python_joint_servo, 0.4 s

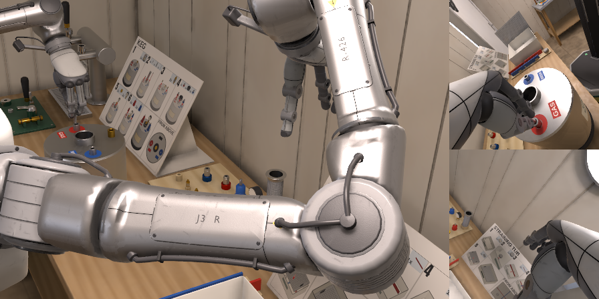R joints 60 86 -15 113 -94 98 -139, 500 -331 538, 0 0 -100, 100 0 0, 104, tips 9 -10 133, 25 112 135, 7 113 135, -11 113 131. L joints 45 73 -36 87 120 -86 -81, 590 430 256, 6 -5 -100, 17 99 -4, 0, tips 17 -44 134, 26 -56 135, 7 -57 135, -11 -45 66. Torso joints 776. Base. Camera -278 -866 980, 65 59 -48, 68 -73 3
right.servo_j([1.049, 1.496, -0.269, 1.972, -1.634, 1.708, -2.429])
right.gripper.move(0.104)
right.move_thumb(0.009, -0.010, 0.133)
right.move_index(0.025, 0.112, 0.135)
right.move_middle(0.007, 0.113, 0.135)
right.move_ring(-0.011, 0.113, 0.131)
left.servo_j([0.784, 1.281, -0.620, 1.514, 2.093, -1.503, -1.412])
left.gripper.move(0.000)
left.move_thumb(0.017, -0.044, 0.134)
left.move_index(0.026, -0.056, 0.135)
left.move_middle(0.007, -0.057, 0.135)
left.move_ring(-0.011, -0.045, 0.066)
torso.move(0.776)
base.move(0.000, 0.000, 0.000)

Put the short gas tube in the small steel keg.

right.servo_j([1.049, 1.496, -0.268, 1.972, -1.633, 1.708, -2.428])
left.servo_j([0.766, 1.298, -0.613, 1.563, 2.071, -1.460, -1.408])
left.move_thumb(0.018, -0.049, 0.133)
left.move_index(0.026, -0.054, 0.135)
left.move_middle(0.007, -0.054, 0.133)
